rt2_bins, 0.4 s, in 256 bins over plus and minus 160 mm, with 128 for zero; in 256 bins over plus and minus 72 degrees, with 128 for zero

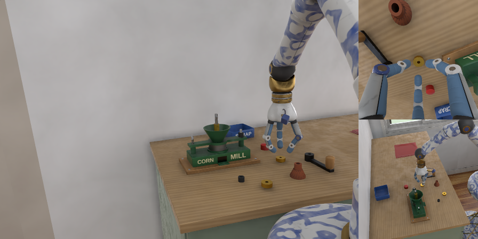R 550 -99 51, 0 0 -100, 82 58 0, 37, tips 0 -27 146, 23 13 147, -23 13 147. Base. Camera -213 364 369, 96 -17 -23, -19 -98 -8

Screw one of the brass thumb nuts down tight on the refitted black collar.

0 128 129 114 128 128 128 188 128 128 128 128 128 128 128 128 128 128 128 128
